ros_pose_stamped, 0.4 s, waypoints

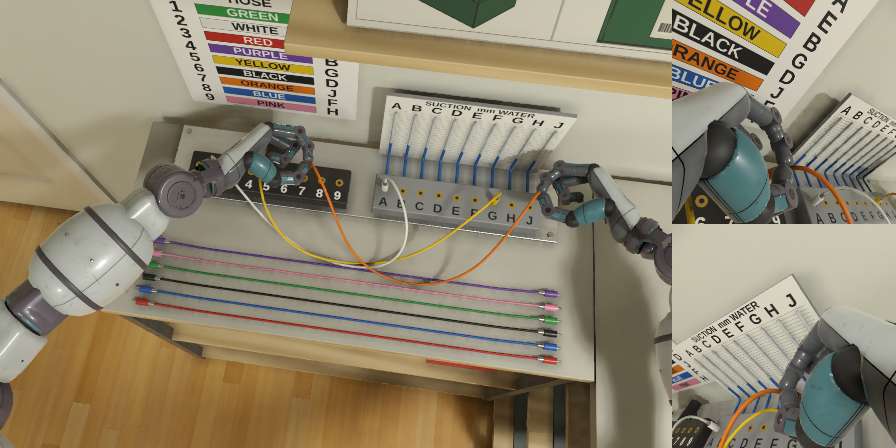R 940 -294 139, -1 92 -39, 100 2 0, 0, tips 22 49 134, 27 66 136, 9 56 78. L 934 122 137, 1 -91 -41, -100 -2 1, 0, tips 26 -48 134, 33 -64 136, 9 -56 78. Base. Camera 478 -9 1094, 34 6 -94, 16 -99 -1
right_pose: {position: {x: 0.9404, y: -0.2943, z: 0.1389}, orientation: {x: -0.586, y: -0.595, z: -0.386, w: 0.392}}
right_gripper: {position: 0.0000}
right_thumb: {thumb_x: 0.0224, thumb_y: 0.0494, thumb_z: 0.1344}
right_index: {index_x: 0.0275, index_y: 0.0664, index_z: 0.1360}
right_middle: {middle_x: 0.0088, middle_y: 0.0561, middle_z: 0.0785}
left_pose: {position: {x: 0.9338, y: 0.1223, z: 0.1375}, orientation: {x: 0.600, y: -0.588, z: 0.385, w: 0.382}}
left_gripper: {position: 0.0000}
left_thumb: {thumb_x: 0.0257, thumb_y: -0.0481, thumb_z: 0.1345}
left_index: {index_x: 0.0328, index_y: -0.0643, index_z: 0.1361}
left_middle: {middle_x: 0.0085, middle_y: -0.0560, middle_z: 0.0779}
base: {forward: 0.0000, left: 0.0000, turn_left: 0.000}

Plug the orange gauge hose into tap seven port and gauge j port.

right_pose: {position: {x: 0.9410, y: -0.2943, z: 0.1392}, orientation: {x: -0.586, y: -0.595, z: -0.386, w: 0.392}}
right_thumb: {thumb_x: 0.0256, thumb_y: 0.0613, thumb_z: 0.1275}
right_index: {index_x: 0.0298, index_y: 0.0561, index_z: 0.1296}
right_middle: {middle_x: 0.0089, middle_y: 0.0563, middle_z: 0.0779}
left_pose: {position: {x: 0.9331, y: 0.1209, z: 0.1216}, orientation: {x: 0.622, y: -0.600, z: 0.350, w: 0.361}}
left_gripper: {position: 0.0005}
left_thumb: {thumb_x: 0.0259, thumb_y: -0.0605, thumb_z: 0.1272}
left_index: {index_x: 0.0297, index_y: -0.0539, index_z: 0.1291}
left_middle: {middle_x: 0.0086, middle_y: -0.0562, middle_z: 0.0779}
base: {forward: -0.0002, left: -0.0001, turn_left: 0.000}
